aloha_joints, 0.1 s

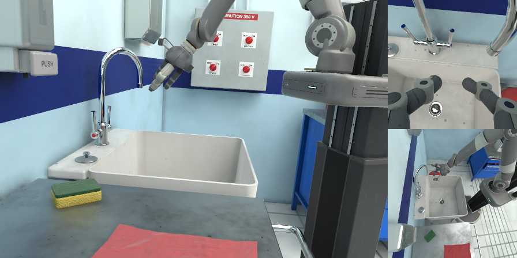R joints 55 24 12 124 96 16 -39, 537 -349 533, 60 -16 -78, -28 -96 -2, 32, tips 0 -29 176, 30 125 156, 0 26 178, -30 125 156. Torso joints 888. Camera 697 801 620, -27 -94 -21, -96 26 6
[0.954, 0.422, 0.203, 2.171, 1.675, 0.280, -0.680, 0.21, 0.000, -0.029, 0.176, 0.030, 0.125, 0.156, 0.000, 0.026, 0.178, -0.030, 0.125, 0.156, 0.888]

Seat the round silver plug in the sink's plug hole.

[0.766, 0.424, 0.076, 2.202, 2.003, 0.279, -0.884, 0.21, 0.000, -0.028, 0.176, 0.030, 0.125, 0.157, 0.000, 0.027, 0.178, -0.030, 0.125, 0.157, 0.887]
